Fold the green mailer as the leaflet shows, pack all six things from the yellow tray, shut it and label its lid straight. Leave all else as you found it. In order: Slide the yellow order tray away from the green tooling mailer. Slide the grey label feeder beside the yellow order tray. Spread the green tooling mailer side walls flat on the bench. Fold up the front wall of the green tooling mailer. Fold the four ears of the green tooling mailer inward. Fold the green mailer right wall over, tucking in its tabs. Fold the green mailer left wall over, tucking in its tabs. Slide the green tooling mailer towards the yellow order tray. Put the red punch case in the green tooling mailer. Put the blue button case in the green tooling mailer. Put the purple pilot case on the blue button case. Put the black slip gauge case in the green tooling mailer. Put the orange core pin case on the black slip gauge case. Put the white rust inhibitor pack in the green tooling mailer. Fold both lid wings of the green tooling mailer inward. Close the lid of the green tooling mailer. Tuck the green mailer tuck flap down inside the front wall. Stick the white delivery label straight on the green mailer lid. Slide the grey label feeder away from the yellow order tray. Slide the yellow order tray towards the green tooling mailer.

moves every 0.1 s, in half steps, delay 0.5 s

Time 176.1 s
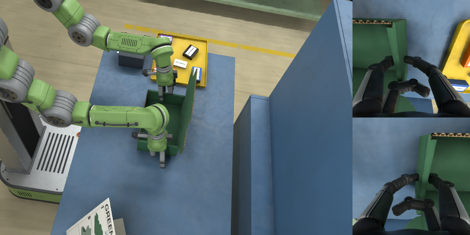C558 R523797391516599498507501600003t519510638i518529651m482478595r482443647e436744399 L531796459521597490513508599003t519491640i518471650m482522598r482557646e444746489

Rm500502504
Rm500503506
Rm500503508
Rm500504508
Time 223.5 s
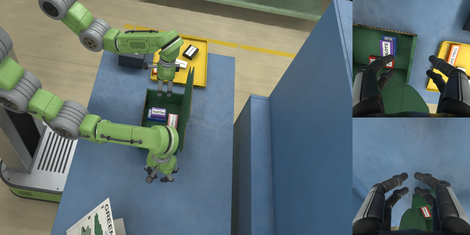C558 R523777361508600499410508543012t519486646i518514646m482515646r482486646e447737386 L524780458501600499493501600074t519545647i518455647m482456647r482545647e455744483

L564514607501456497500
L566512607501456496500
L565510605500456494500
L561510600500458494500
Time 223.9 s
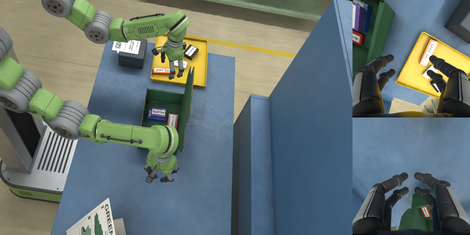C558 R523776361508600499410508543012t519486646i518514646m482515646r482486646e447737386 L533781483503600499461502592075t519546646i518455647m482455647r482545647e458745493

L553508590501462496500
L541506571501470496500
L529504547501480496500
L513500521501490496500
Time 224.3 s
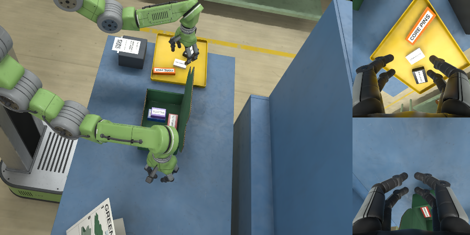C558 R523777361508600499410508543012t519486646i518514646m482515646r482486646e447737386 L546785506504600500434503575075t519546646i518455647m482455647r482545647e467739502

L502498506
hold
L497498499500500500500
hold
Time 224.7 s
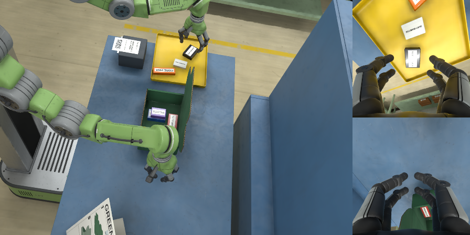C558 R523777361508600499410508543012t519486646i518514646m482515646r482486646e447737386 L557787524505600501417504556075t519546646i518455647m482455647r482545647e476729511

hold
L496498499
hold
L496504499t500495500i500505500m500505500r500495500
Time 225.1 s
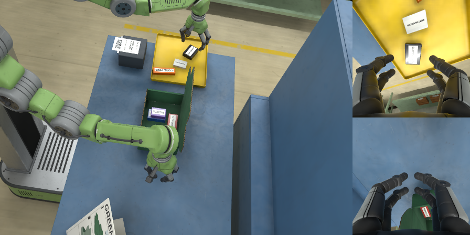C558 R523777361508600499410508543012t519486646i518514646m482515646r482486646e447737386 L558787526507600501416505554075t519546646i518455647m482455647r482545647e477727513

L496518501
L497536503t500495500i500505500m500505500r500495500
L497550503t500495500i500505500m500505500r500495500
L497554503499498498500t500495500i500505500m500505500r500495500
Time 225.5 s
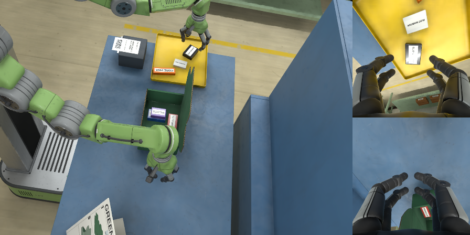C558 R523777361508600499410508543012t519486646i518514646m482515646r482486646e447737386 L558787526506600501416505554075t519546646i518455647m482455647r482545647e478726513

L498548501t500495500i500505500m500505500r500495500e507498502
L496538501t500495500i500505500m500505500r500495500e506496500
L496526499t500495500i500505500m500505500r500495500
L496514499t500495500i500505500m500505500r500495500
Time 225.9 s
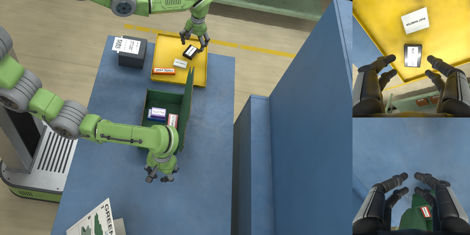C558 R523777361508600499410508543012t519486646i518514646m482515646r482486646e447737386 L558793526506600501416504554065t519540647i518460647m482460647r482540647e478726513

L496506499t500501500i500505500m500505500r500495500
Li500505500m500505500r500495500
Lt500496499i500505499m500505499r500495499
Lt500490498i500513497m500513497r500487497
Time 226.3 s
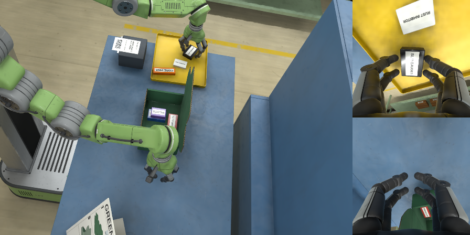C558 R523777361508600499410508544012t519486646i518514646m482515646r482486646e447738386 L558803526506600501415505553053t519534647i518465647m482466647r482535647e479726513

Lt500484496i500520494m500520494r500479494
L496492499i500521494m500521494r500478494
L496478499r500479494
L496460493502504499500
L490448484500508500500
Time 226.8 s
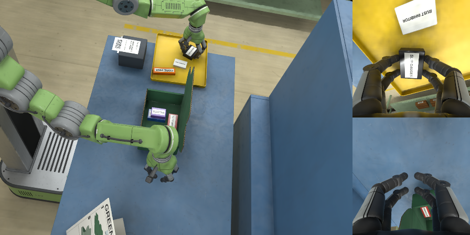C558 R523777361508600499410508543012t519486646i518514646m482515646r482486646e448737386 L558804526507600501415505553047t519532646i518469647m482469647r482532647e479724513

L484438465500516500500
L476434441501528502500
L466436419501538504500
L460442406501542504500
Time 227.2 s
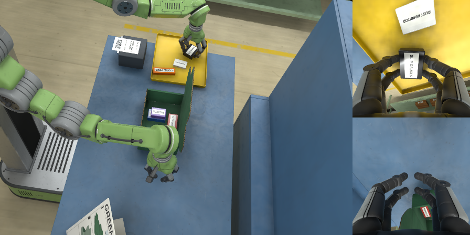C558 R523777361508600499410508543012t519486646i518514646m482515646r482486646e448737386 L558802526507600501415505553045t519531646i518470646m482470646r482531646e479726513

L453454400501546504500
L448470395501546504500
L443484393502546506500
L439490394502546506500
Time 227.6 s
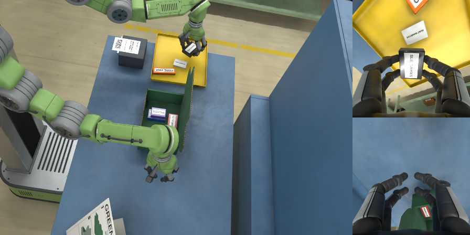C558 R523776361508600499410508543012t519486646i518514646m482515646r482486646e447737386 L555789517507600500425505566045t519531646i518470646m482470646r482531646e474732509

L439492394500548506500
L438492392499548504500
L438494392501546504500
L439494394501544504500
